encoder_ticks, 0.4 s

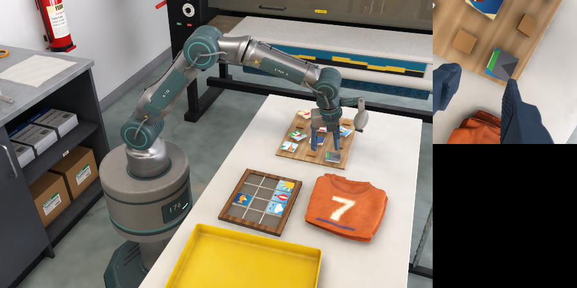R joints -23 32 77 12 60 79, 622 304 88, 10 24 -97, 86 47 20, 54. Torso joints 17. Base. Camera 1067 -803 915, -53 62 -58, 78 63 -4
1782,2412,2927,2183,2735,2947,54,17,0,0,2048

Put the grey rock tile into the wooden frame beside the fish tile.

1766,2498,2823,2205,2794,3062,54,17,0,0,2048
